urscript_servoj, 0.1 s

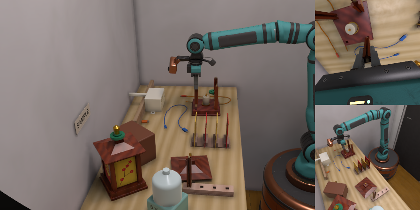R joints 17 3 97 0 81 -5, 656 -181 963, 0 0 -100, 21 98 0, 16. Camera 984 1448 1723, -7 -88 -46, -99 10 -5
servoj([0.2945, 0.0438, 1.6864, -0.0008, 1.4102, -0.0847])
rq_move(218)

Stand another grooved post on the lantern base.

servoj([0.2938, 0.0439, 1.6914, -0.0010, 1.4040, -0.0840])
rq_move(255)
